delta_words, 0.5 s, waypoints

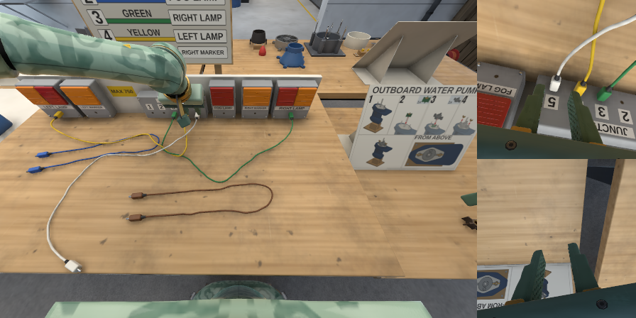R 468 301 132, -3 99 14, -98 0 -20, 30. L -150 341 449, 0 87 50, -100 -1 0, 30. Base. Head 0 53. Camera 427, 0 80 60, 100 0 0

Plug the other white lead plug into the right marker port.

R right 0 L left 4 up 17 near 63 tipnear 1 cw 1
